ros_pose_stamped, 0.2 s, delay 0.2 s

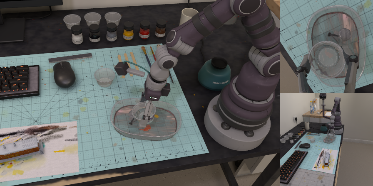R 210 162 70, 15 11 -98, 56 -83 0, 55. Camera -1 585 653, 32 -60 -74, -84 -53 7
pose: {position: {x: 0.2096, y: 0.1623, z: 0.0699}, orientation: {x: -0.952, y: -0.290, z: -0.088, w: 0.029}}
gripper: {position: 0.0554}

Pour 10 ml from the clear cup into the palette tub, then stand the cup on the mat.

pose: {position: {x: 0.2466, y: 0.2433, z: 0.0737}, orientation: {x: -0.937, y: -0.285, z: -0.194, w: 0.061}}
gripper: {position: 0.0531}
